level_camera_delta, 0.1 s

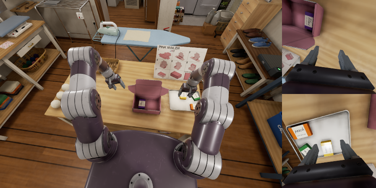R 343 744 465, -1 100 0, -99 -1 12, 72. L -166 692 505, 30 95 2, -95 30 2, 65. Base. Camera 845, 0 84 54, 100 0 0

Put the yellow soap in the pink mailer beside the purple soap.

R520502530501500499500 L500500500 B500500500
